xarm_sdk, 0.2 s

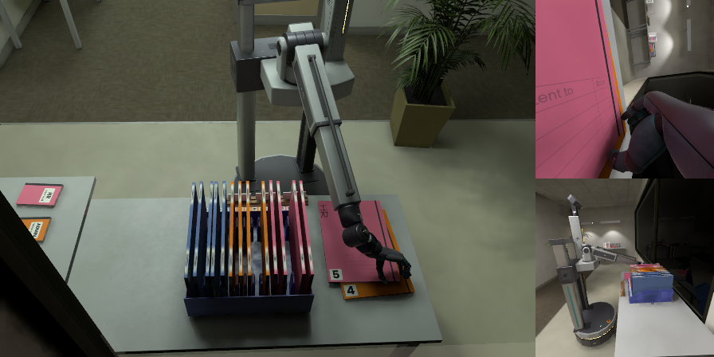R 837 139 31, 61 13 -78, -13 99 7, 53, tips 13 13 122, 21 82 123, 4 82 123, -12 82 120, -28 84 106. Base. Camera 1404 -493 1359, -63 18 -76, 24 97 3
arm.set_servo_cartesian([837.2, 139.1, 30.8, 175.0, 38.2, -175.9])
arm.set_gripper_position(488)
arm.move_thumb(13.2, 13.2, 121.7)
arm.move_index(21.1, 81.6, 122.7)
arm.move_middle(3.9, 81.8, 123.1)
arm.move_ring(-12.4, 82.0, 119.8)
arm.move_little(-27.9, 83.8, 105.7)
base.move(0.0, 0.0, 0.0)

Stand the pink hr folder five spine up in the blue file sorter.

arm.set_servo_cartesian([805.2, 135.2, 30.7, 174.9, 38.0, -176.0])
arm.set_gripper_position(490)
arm.move_thumb(15.2, 13.1, 121.7)
arm.move_index(21.1, 81.7, 122.7)
arm.move_ring(-12.4, 82.2, 119.8)
arm.move_little(-27.7, 83.1, 105.6)
